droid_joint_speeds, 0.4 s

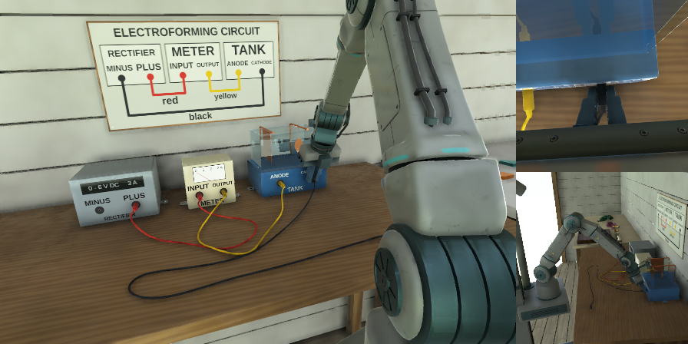R joints 32 30 4 102 15 23 -29, 601 -268 49, 44 -10 -89, -22 -98 0, 11. Torso joints 455. Base. Camera -66 273 347, 84 -45 -31, -48 -87 -5

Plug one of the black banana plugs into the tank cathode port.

[0.00, 0.00, 0.00, 0.00, 0.00, 0.00, 0.00, 0.73, 0.000, 0.000, 0.000, 0.000]
